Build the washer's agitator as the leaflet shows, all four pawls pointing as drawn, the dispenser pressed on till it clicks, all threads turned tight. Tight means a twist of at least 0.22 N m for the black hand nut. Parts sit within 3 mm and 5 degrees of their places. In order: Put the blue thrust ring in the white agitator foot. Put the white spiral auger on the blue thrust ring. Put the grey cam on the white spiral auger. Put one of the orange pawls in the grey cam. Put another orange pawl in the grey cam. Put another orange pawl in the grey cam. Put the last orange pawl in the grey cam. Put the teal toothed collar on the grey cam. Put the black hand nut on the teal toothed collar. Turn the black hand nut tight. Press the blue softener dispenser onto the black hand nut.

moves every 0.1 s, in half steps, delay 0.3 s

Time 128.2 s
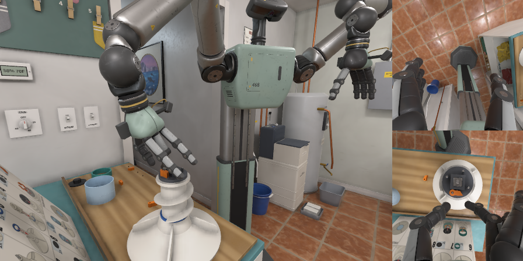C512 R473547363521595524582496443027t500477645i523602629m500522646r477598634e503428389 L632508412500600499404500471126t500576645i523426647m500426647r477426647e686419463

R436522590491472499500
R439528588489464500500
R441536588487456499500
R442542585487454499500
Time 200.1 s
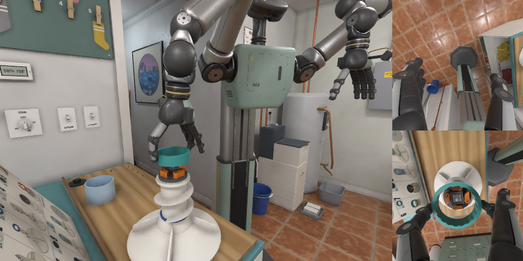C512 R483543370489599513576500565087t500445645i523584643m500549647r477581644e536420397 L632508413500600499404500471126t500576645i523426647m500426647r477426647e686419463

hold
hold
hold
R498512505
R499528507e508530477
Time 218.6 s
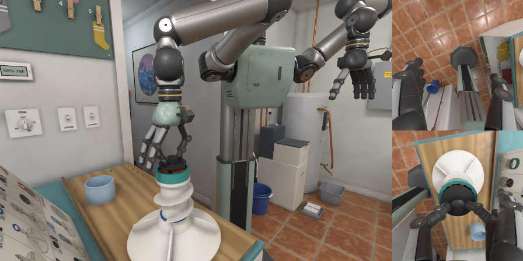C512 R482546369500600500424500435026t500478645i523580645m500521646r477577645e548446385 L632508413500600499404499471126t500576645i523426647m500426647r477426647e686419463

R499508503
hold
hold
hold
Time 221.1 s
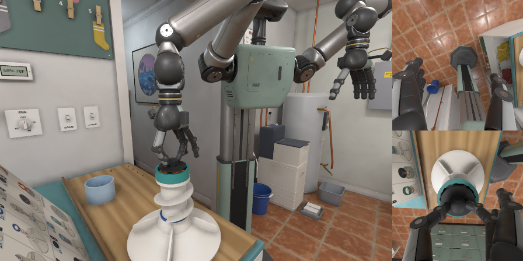C512 R482548370500600500570501572025t500478644i523580645m500521646r477577645e539431390 L632508413500600499404499471126t500576645i523426647m500426647r477426647e686419463

R503498501500606500500
R503498501499608498500
R502498499498606501500
R502498499498606501500
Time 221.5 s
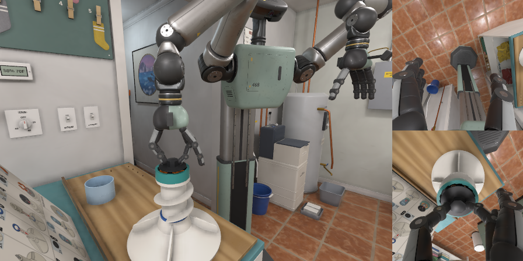C512 R482548370500600500600500500025t500478644i523580645m500521646r477577645e536427391 L632508413500600499404499471126t500576645i523426647m500426647r477426647e686419463

R502498499498608501500e475482508
R501498497499608498500
R501498497499600498500t500511497i500499500m500482494
R499498498498566501500t500504499m500494498
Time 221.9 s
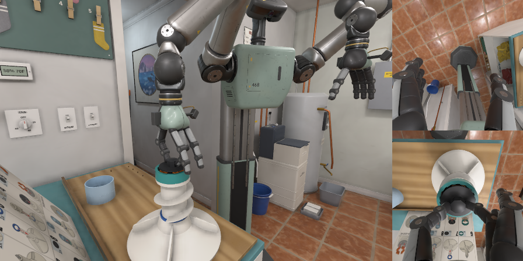C512 R482548370500600500569500428025t500478644i523580645m500521646r477577645e532423393 L632508413500600499404500471126t500576645i523426647m500426647r477426647e686419463

R499498498498528501500t500500499i500501500m500501500
R499498498500508500500t500500499i500501500
Rm500501500
R500500500t500501500m500501500
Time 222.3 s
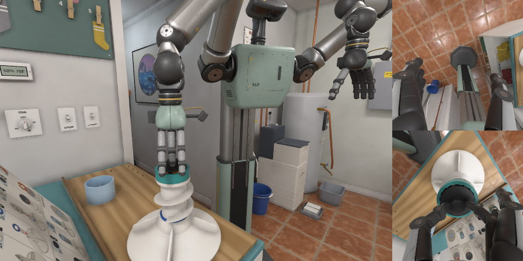C512 R482548370500600500508500400026t500477645i523579645m500521646r477577645e528420395 L632508413500600499404500471126t500576645i523426647m500426647r477426647e686419463

Rt500499500m500503500
R501498502t500495500i500507496m500506500r500508496
R501496502498496501500t500495500i500512493r500514492
R501496502498490501500t500495500i500517489r500514492
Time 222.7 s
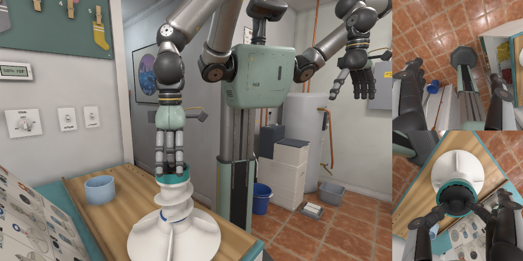C512 R482548370500600500505500400030t500474645i523580645m500522647r477577645e527420395 L632508413500600499404500471126t500576645i523426647m500426647r477426647e686419463

R500496504500458500500t500498500i500514490r500513492
R500498504500416500500i500509493r500509494
R500498504500394500500t500501500i500506495r500508494e520518490
R500498504500390500500r500507495
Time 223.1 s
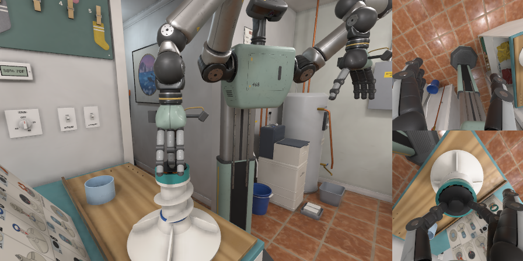C512 R483548369500600500508500400040t500470645i523592638m500528647r477589639e528420395 L632508413500600499404500471126t500576645i523426647m500426647r477426647e686419463

R499498503500390500500i500502498
R499500503500390500500e520522490
R498500505500388500500i500501499
R498500505500388500500i500503497
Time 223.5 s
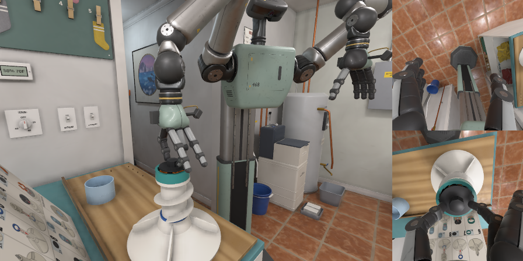C512 R483548370500600500572500430041t500470645i523602630m500528647r477600631e532423393 L632508413500600499404500471126t500576645i523426647m500426647r477426647e686419463

R499498503500390500500i500503497e516518491
R499498503500390500500
R499498503500388500500i500503497
R499500503500390500500e515522489
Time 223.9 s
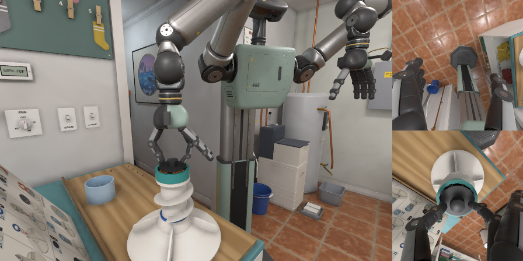C512 R482548370500600500600500506041t500470645i523601631m500528647r477602629e536428391 L632508413500600499404500471126t500576645i523426647m500426647r477426647e686419463

R499500503500390500500
R499500503500390500500
R499498503500388500500e512520493
R499498503500390500500
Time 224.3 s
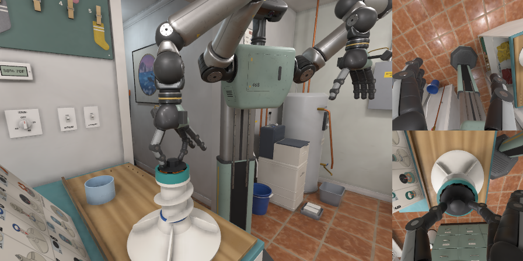C512 R482548370500600500562500578041t500470645i523600631m500528647r477602629e540432389 L632508413500600499404499471126t500576645i523426647m500426647r477426647e686419463

R499498503499390498500
R499500503502390499500e508520492
R500500500500390500500
R501500502499390498500
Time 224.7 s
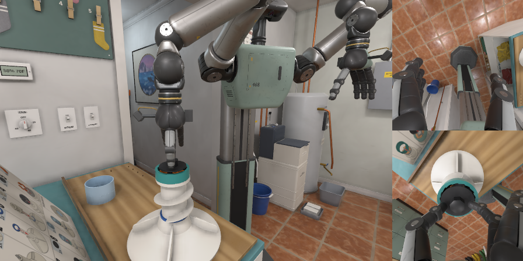C512 R482548370500600500483500599041t500470645i523600631m500528647r477602629e543436388 L632508413500600499404500471126t500576645i523426647m500426647r477426647e686419463

R501498502499388498500
R501498502500388500500e509520496
R501498502500388500500
R500498504502388499500
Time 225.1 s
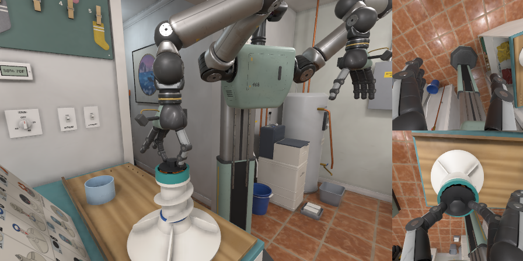C512 R482548370500600500416500555041t500470645i523600631m500528647r477602629e545441386 L632508413500600499404500471126t500576645i523426647m500426647r477426647e686419463

R500498504499388498500e506518493
R502500504499392498500t500501500i500502498m500499500
R499500503500426500500t500504500m500495500
R501500502500464500500t500505500
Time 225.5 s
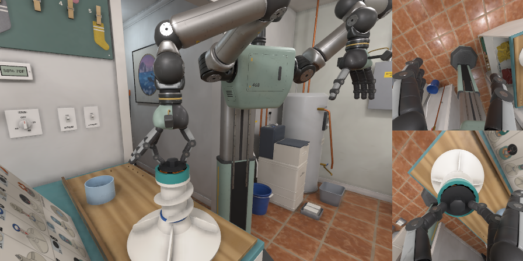C512 R482548370500600500403500474041t500470645i523600631m500528647r477602629e547445385 L632508413500600499404499471126t500576645i523426647m500426647r477426647e686419463

Rt500505500m500495500
Rt500505500m500495500
Rt500505500m500495500
Rt500505500m500499500
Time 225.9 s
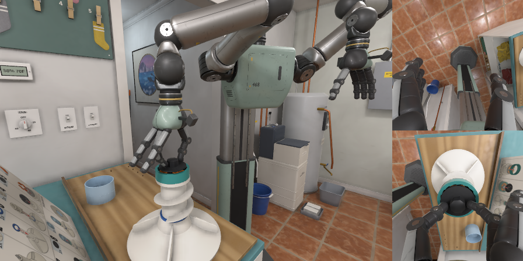C512 R482548369500600500432500427035t500473645i523600632m500525647r477602629e549448384 L632508413500600499404500471126t500576645i523426647m500426647r477426647e686419463

Rt500504499m500492498r500499501
Rt500509497i500499500m500484494r500495504
Rt500514494i500496503m500476490r500494505
R499500503500508500500i500494504r500494505
R499500503500522500500t500515495i500496503m500476491r500494505
